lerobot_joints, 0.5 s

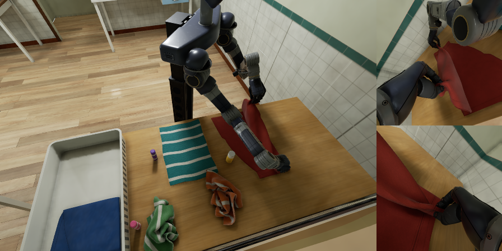R joints -1 46 53 62 12 -87 -84, 597 -305 864, 14 11 -98, 75 63 18, 1, tips 15 36 125, 21 53 126, 4 52 126, -13 47 122, -28 49 110. L joints 11 39 -58 122 26 -101 14, 367 -26 1007, 10 9 -99, -64 77 0, 0, tips 13 -39 124, 17 -54 126, 4 -54 126, -12 -47 122, -27 -49 109. Torso joints 616. Base. Camera 328 -838 1733, -26 54 -80, 91 42 -1
{"right_j1.pos": -0.6, "right_j2.pos": 45.7, "right_j3.pos": 52.8, "right_j4.pos": 61.5, "right_j5.pos": 11.8, "right_j6.pos": -87.2, "right_j7.pos": -84.1, "right_grip.pos": 1, "right_thumb_x.pos": 15.0, "right_thumb_y.pos": 36.2, "right_thumb_z.pos": 124.6, "right_index_x.pos": 20.5, "right_index_y.pos": 52.9, "right_index_z.pos": 126.4, "right_middle_x.pos": 3.9, "right_middle_y.pos": 52.0, "right_middle_z.pos": 126.4, "right_ring_x.pos": -12.6, "right_ring_y.pos": 47.2, "right_ring_z.pos": 121.7, "right_little_x.pos": -27.7, "right_little_y.pos": 49.3, "right_little_z.pos": 109.7, "left_j1.pos": 11.3, "left_j2.pos": 39.1, "left_j3.pos": -58.1, "left_j4.pos": 121.6, "left_j5.pos": 25.7, "left_j6.pos": -101.3, "left_j7.pos": 13.8, "left_grip.pos": 0, "left_thumb_x.pos": 13.1, "left_thumb_y.pos": -39.1, "left_thumb_z.pos": 124.2, "left_index_x.pos": 16.7, "left_index_y.pos": -54.0, "left_index_z.pos": 125.7, "left_middle_x.pos": 4.4, "left_middle_y.pos": -53.8, "left_middle_z.pos": 125.8, "left_ring_x.pos": -12.4, "left_ring_y.pos": -46.8, "left_ring_z.pos": 121.9, "left_little_x.pos": -27.1, "left_little_y.pos": -48.8, "left_little_z.pos": 109.1, "t1.pos": 615.9, "forward.pos": 0.0, "left.pos": 0.0, "turn_left.pos": 0.0}

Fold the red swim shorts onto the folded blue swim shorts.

{"right_j1.pos": -0.7, "right_j2.pos": 45.6, "right_j3.pos": 52.9, "right_j4.pos": 62.0, "right_j5.pos": 11.9, "right_j6.pos": -87.4, "right_j7.pos": -84.1, "right_grip.pos": 0, "right_thumb_x.pos": 19.0, "right_thumb_y.pos": 68.1, "right_thumb_z.pos": 109.8, "right_index_x.pos": 19.4, "right_index_y.pos": 32.7, "right_index_z.pos": 117.4, "right_middle_x.pos": 4.8, "right_middle_y.pos": 40.8, "right_middle_z.pos": 120.8, "right_ring_x.pos": -12.4, "right_ring_y.pos": 47.0, "right_ring_z.pos": 121.1, "right_little_x.pos": -27.6, "right_little_y.pos": 49.3, "right_little_z.pos": 109.7, "left_j1.pos": 11.0, "left_j2.pos": 39.2, "left_j3.pos": -58.1, "left_j4.pos": 121.8, "left_j5.pos": 25.5, "left_j6.pos": -101.6, "left_j7.pos": 14.1, "left_grip.pos": 0, "left_thumb_x.pos": 18.8, "left_thumb_y.pos": -69.7, "left_thumb_z.pos": 108.8, "left_index_x.pos": 19.9, "left_index_y.pos": -35.3, "left_index_z.pos": 117.7, "left_middle_x.pos": 5.0, "left_middle_y.pos": -43.7, "left_middle_z.pos": 121.0, "left_ring_x.pos": -12.4, "left_ring_y.pos": -46.8, "left_ring_z.pos": 121.9, "left_little_x.pos": -27.0, "left_little_y.pos": -48.7, "left_little_z.pos": 109.1, "t1.pos": 615.9, "forward.pos": 0.5, "left.pos": 0.4, "turn_left.pos": 0.0}
